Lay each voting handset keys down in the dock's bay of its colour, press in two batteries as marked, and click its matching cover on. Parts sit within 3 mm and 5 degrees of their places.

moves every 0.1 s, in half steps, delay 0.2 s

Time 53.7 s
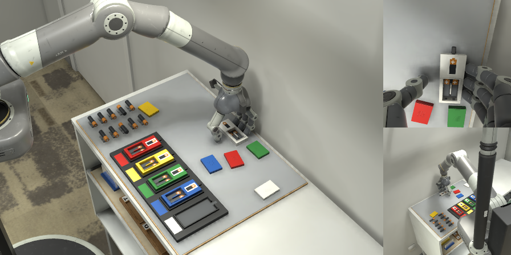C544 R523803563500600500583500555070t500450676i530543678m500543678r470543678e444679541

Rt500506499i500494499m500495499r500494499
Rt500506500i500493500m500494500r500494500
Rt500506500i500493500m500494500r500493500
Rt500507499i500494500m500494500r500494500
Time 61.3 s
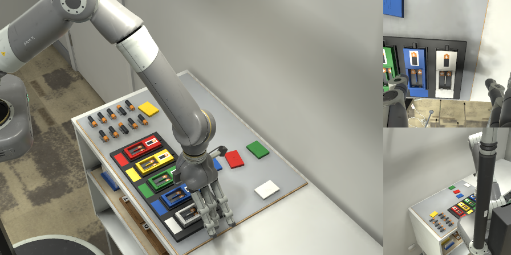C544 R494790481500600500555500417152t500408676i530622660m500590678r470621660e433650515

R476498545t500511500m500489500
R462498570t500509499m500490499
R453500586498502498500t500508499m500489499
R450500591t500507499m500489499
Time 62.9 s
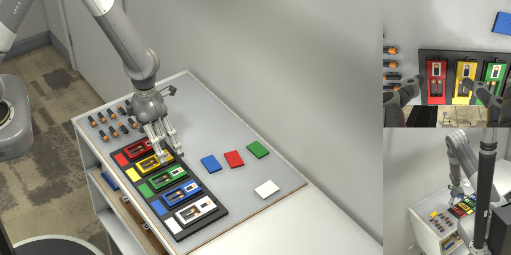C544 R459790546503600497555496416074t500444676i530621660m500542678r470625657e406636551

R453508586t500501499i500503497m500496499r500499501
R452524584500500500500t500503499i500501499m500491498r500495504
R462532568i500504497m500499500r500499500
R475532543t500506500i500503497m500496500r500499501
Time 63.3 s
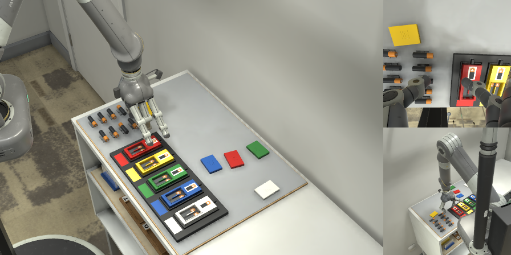C544 R448790566503600496554495416061t500455676i530621660m500539678r470625657e396637562

R490522522t500503500i500505496m500505501r500503497
R496510509t500504500
Rt500502500r500501499
R498502500500500500500
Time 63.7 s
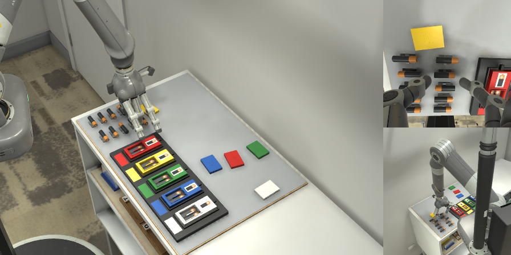C544 R442797576503600495554494416054t500457676i530623658m500535678r470624658e393641570

R500500500
hold
hold
R502516498
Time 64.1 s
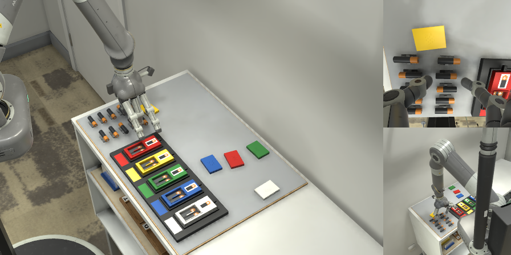C544 R442797577503600495554495416057t500459676i530625657m500539678r470625657e393642570

R502530498
R502526498
R500514500t500504500m500496500
Rt500505500m500495500
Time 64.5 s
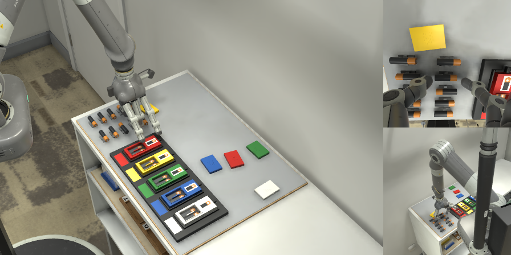C544 R442801577503600495554495416057t500459676i530625657m500539678r470625657e396644571

hold
Rt500505500m500495500
R500500498t500505500m500495500
Rt500501500m500499500
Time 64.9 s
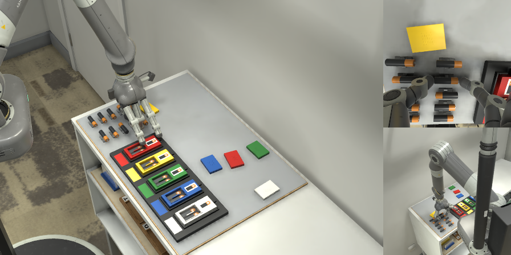C544 R442803577503600496554495416049t500462676i530625657m500534678r470625657e397645572

R500498500t500501499i500496503m500497499r500496503
R500490500i500494505r500495505
R500480500t500503499i500493506m500495499r500494505
R500474498t500503500i500493505r500494505
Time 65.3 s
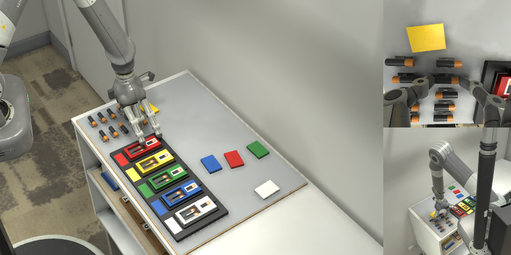C544 R442802577503600496554495416048t500463676i530624658m500534678r470624657e397645572

R500474500
R502480500i500496503r500495503
R500490500
hold
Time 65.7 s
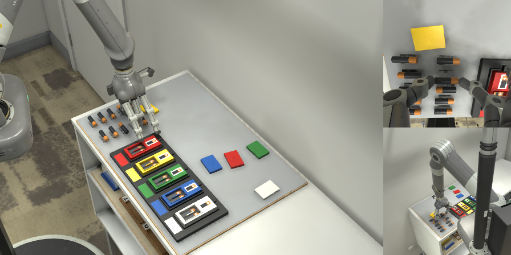C544 R442797577503600496554495416047t500463676i530615664m500533678r470617663e393641570

hold
hold
R506486489500494500500
R513474473500488500500
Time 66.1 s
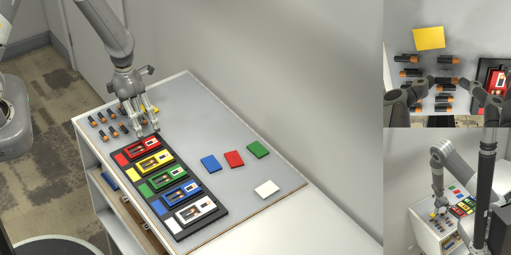C544 R442796577503600496554495416047t500463676i530614666m500533678r470613665e393641570

R528470442500474500500
R543476413500462500500
R551486399500456500500
R552496397500454500500
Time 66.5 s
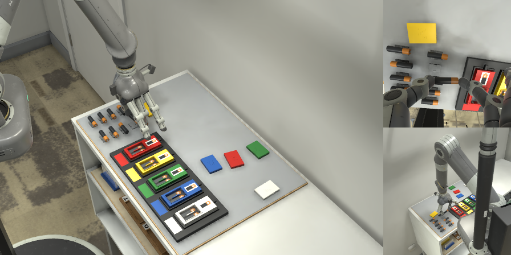C544 R448790565504600496569494428047t500463676i530614666m500533678r470613665e397635559

R551500399500456500500
R549500400500456500500
R549500401500456500500
R549498401500456500500
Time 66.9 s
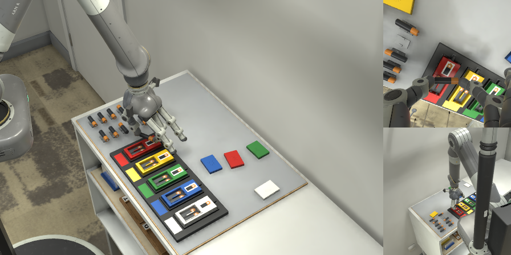C544 R458790545505600498588494453047t500463676i530614666m500533678r470613665e406634546

R549498400500456500500
R550500397500454500500
R550500395500454500500
R552500395500454500500
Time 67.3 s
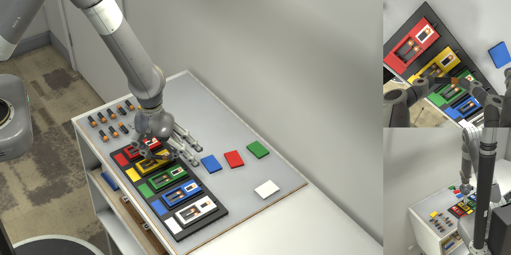C544 R470790519505600500599495491047t500463676i530614666m500533678r470613665e418635522

R552500397500454500500
R552500397500454498500e521522425
R552502397500454498500
R551504399500454498500
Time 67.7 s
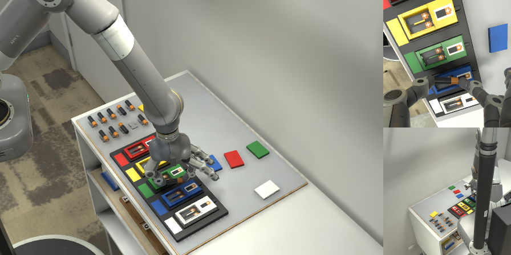C544 R480790499505600502597495523047t500463676i530614666m500533678r470613665e422638507

R538512420500466498500
R523518449500478498500
R512514477498488498500
R505506493498496500500
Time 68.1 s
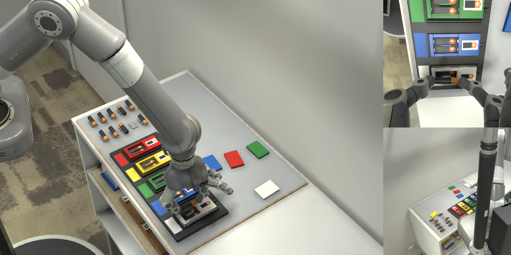C544 R489792479505600504586494551047t500463676i530614666m500533678r470613665e426644491

hold
R500500500
hold
hold
R500510502498500502500
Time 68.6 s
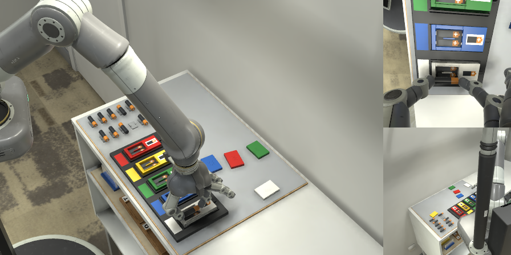C544 R490793477504600503584495554047t500463676i530614666m500533678r470613665e427647489

R502518502
R502516502
R502510500m500497500r500500501
Rt500501500m500499500r500500501
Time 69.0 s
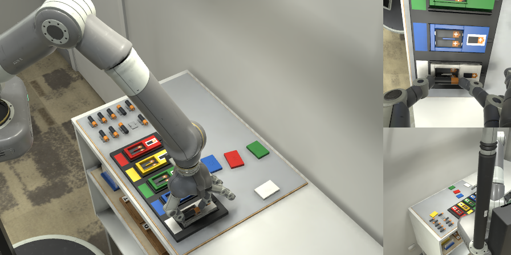C544 R491796478503600502584496554047t500463676i530614666m500533678r470613665e429648489

Rt500499500m500501500r500499500
R500504500t500497500m500502500r500499500
Rt500496500m500504500
Rt500495500m500504500
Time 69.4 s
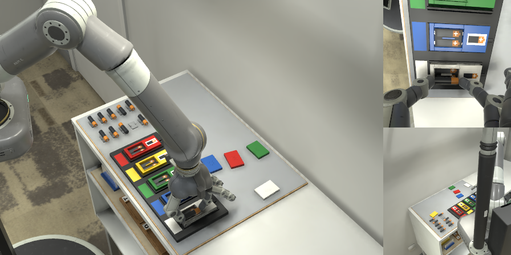C544 R491796477503600502584496554047t500463676i530614666m500534678r470612666e430649489

R500504500500500502500m500504500
R500502500t500496500m500504500
R500500500m500505501
R500486500t500499500
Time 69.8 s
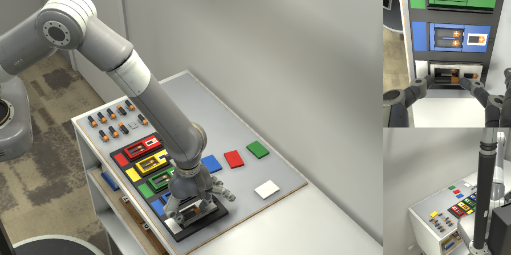C544 R491796477503600502584496554054t500459676i530614666m500536677r470613666e430649489

R496472499t500501500m500504501
R477476484500500498500i500504497m500501500r500505497
R458488469i500508494m500499500r500508494
R456500470502500498500i500509493r500509494
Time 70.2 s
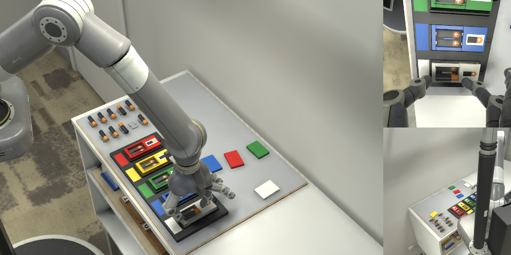C544 R489792476503600502584496554059t500458676i530614665m500540678r470614665e427646489

R467506478i500507494r500507495
R484514489r500505496
R496520499i500502498
R500520500
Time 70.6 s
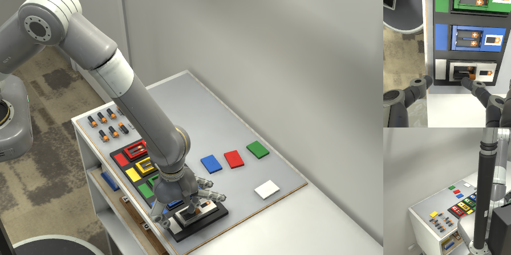C544 R481794471505600503584495554057t500459676i530623658m500539678r470624658e423644485

R498518500i500501499r500502498
R498516500r500503497
R498510500m500501501
R498494500m500502502
